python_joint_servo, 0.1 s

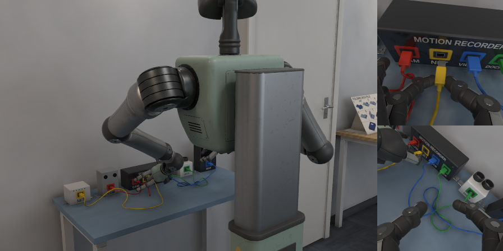R joints -16 35 13 123 -51 -26 111, 515 -266 938, 72 40 -57, 66 -66 37, 36, tips 0 -28 145, 23 102 129, 0 26 146, -23 101 130. L joints 64 3 -110 73 -19 -65 -141, 646 -69 824, 81 0 -58, 0 -100 1, 7, tips 0 13 144, 23 -77 145, 0 -12 146, -23 -85 143. Torso joints 798. Base. Camera -818 795 1423, 79 -58 -20, -59 -80 -1
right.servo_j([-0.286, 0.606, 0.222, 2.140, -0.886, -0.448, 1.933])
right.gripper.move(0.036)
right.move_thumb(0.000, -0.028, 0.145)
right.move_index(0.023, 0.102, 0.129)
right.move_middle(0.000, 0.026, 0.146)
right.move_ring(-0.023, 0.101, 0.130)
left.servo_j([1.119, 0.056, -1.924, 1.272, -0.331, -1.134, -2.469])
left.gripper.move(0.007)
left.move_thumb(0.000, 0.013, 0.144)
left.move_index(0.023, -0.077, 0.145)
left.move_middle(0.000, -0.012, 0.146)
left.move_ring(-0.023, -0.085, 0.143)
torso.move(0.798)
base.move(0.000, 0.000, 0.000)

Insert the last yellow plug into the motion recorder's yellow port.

right.servo_j([-0.286, 0.606, 0.222, 2.140, -0.886, -0.447, 1.931])
right.move_thumb(0.000, -0.028, 0.144)
right.move_ring(-0.023, 0.103, 0.128)
left.servo_j([1.115, 0.047, -1.919, 1.257, -0.337, -1.142, -2.470])
left.gripper.move(0.000)
left.move_thumb(0.000, -0.021, 0.120)
left.move_middle(0.000, 0.040, 0.100)
left.move_ring(-0.023, -0.089, 0.140)
